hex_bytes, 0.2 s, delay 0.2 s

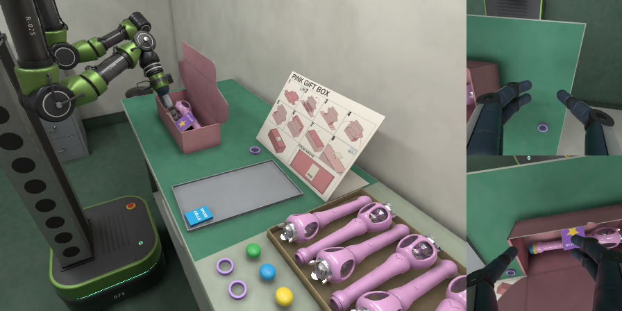R -231 467 943, 18 97 18, -42 -9 90, 83, tips 0 -51 146, 12 50 146, -12 50 146. L -435 475 1378, 4 100 -8, -45 9 89, 39, tips 0 29 146, 12 -28 147, -12 -28 147. Base. Camera 628, 0 58 81, 100 0 0

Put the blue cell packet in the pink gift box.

8EC6277727A28B382A55D800800800800800800800800800800800800800800800B05800800800800800800800800800800800800
